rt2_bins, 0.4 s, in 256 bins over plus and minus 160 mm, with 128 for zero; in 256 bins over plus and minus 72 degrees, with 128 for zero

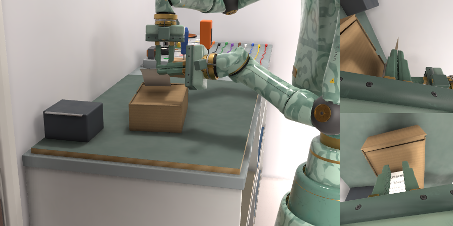R 518 -81 148, 0 21 -98, -100 1 0, 24. L 511 49 169, 96 -23 -14, 1 -49 87, 0. Base. Camera 380 1358 478, 8 -95 -31, -100 -9 1

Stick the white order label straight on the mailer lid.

0 128 138 126 128 128 128 199 120 122 127 126 128 129 255 128 128 128
